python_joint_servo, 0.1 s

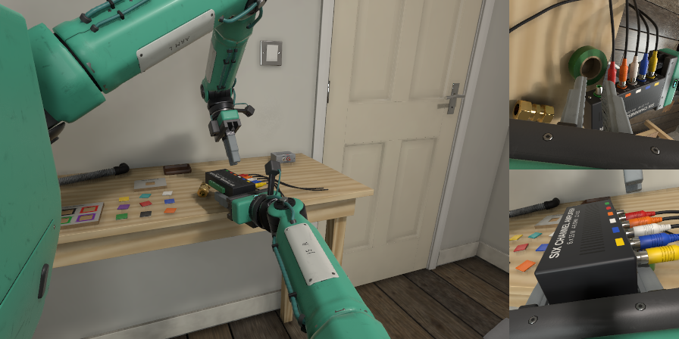R joints 55 -17 -81 66 -52 27 -76, 419 446 47, -26 96 -7, 97 25 -1, 60. L joints 122 11 119 96 62 88 95, 456 550 101, 9 -52 -85, 6 -85 53, 18. Torso joints 518. Camera 246 -203 324, 32 90 -31, 94 -33 0
right.servo_j([0.954, -0.290, -1.407, 1.144, -0.913, 0.472, -1.333])
right.gripper.move(0.060)
left.servo_j([2.128, 0.189, 2.080, 1.674, 1.089, 1.536, 1.653])
left.gripper.move(0.018)
torso.move(0.518)

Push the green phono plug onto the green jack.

right.servo_j([0.951, -0.290, -1.405, 1.144, -0.912, 0.474, -1.338])
right.gripper.move(0.050)
left.servo_j([2.116, 0.184, 2.056, 1.641, 1.023, 1.430, 1.457])
left.gripper.move(0.022)
